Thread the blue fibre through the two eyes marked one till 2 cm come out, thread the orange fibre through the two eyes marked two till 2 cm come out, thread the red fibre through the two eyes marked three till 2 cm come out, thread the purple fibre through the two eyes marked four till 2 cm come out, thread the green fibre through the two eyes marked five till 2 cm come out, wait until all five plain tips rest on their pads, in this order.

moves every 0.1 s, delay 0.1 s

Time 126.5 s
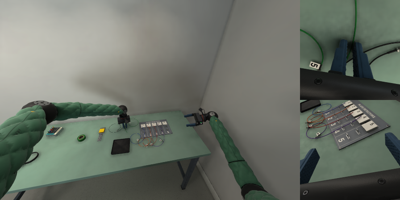C531 R581655422407534514515500599110e628660289 L439685431499600500405499468012e374568340

L499500498
hold
L499499499
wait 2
L499499499500500500497
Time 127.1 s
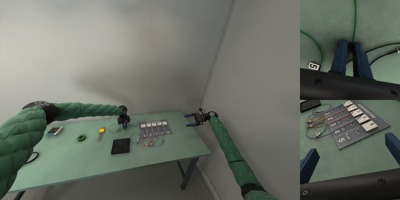C531 R581655422407534514515500599110e628660289 L439686431499600500405499468011e374568340

hold
hold
hold
L499499499500500500497
hold
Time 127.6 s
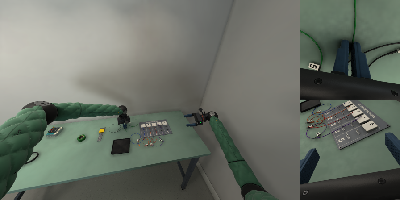C531 R581655422407534514515500599110e628660289 L439686431499600500405499468007e374568340

hold
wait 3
L499487499
L499475499
L500463499e500484501
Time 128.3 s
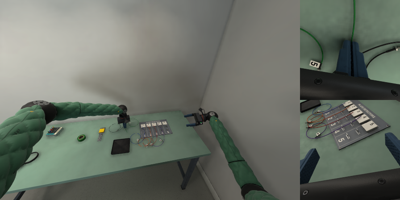C531 R581655422407534514515500599110e628660289 L439683431499600500405499468001e374567340

L500459498e500481501
L499454499e499479500
L499456498
L500455499
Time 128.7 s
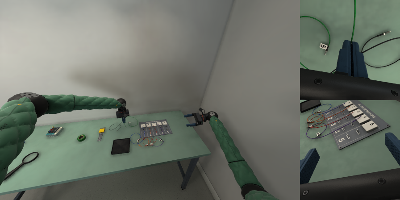C531 R581655422407534514515500599110e628660289 L439665431499600500405499468001e370557339

L500458499
L500463499
L499469498
L498482498
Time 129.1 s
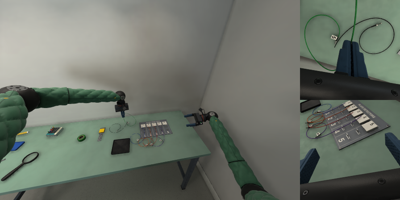C531 R581655422407534514515500599110e628660289 L439649431499600500405499468001e367548337

hold
L500499499
hold
hold
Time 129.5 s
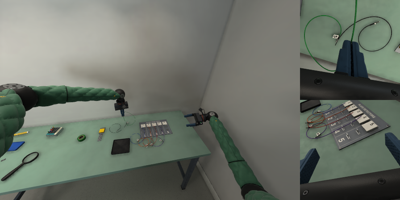C531 R581655422407534514515500599110e628660289 L439646431499600500405499468001e366546336

hold
hold
hold
hold
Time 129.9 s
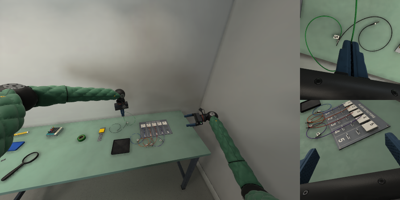C531 R581655422407534514515500599110e628660289 L439646431499600500405499468001e366546336

L500487498
L503474498501498500500e506491503
L511459496501493500500e508482503
L520453492500488500500e512480505
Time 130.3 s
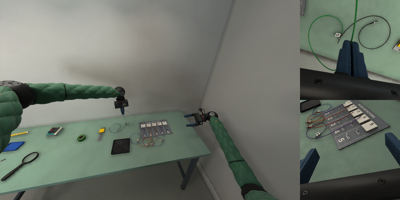C531 R581655422407534514515500599110e629660289 L441639430499600500406499465001e366542335

L531456489500482500500e517479507
L537464488500477499500e522481510
L538475487500476499500e523487511
L537481488500475500500
